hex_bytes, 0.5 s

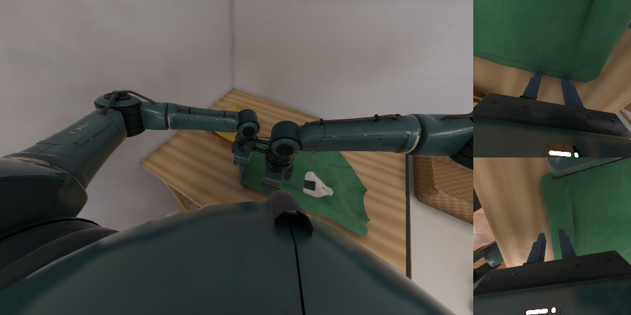R 104 455 236, -1 100 -1, 33 1 94, 26. L 30 499 341, 0 100 0, -33 0 -95, 40. Base. Head 14 53. Camera 1277, 0 79 61, 100 0 0

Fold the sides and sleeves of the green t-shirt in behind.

800800800800800800C2C7FF7FD854800800800A29800800800800800
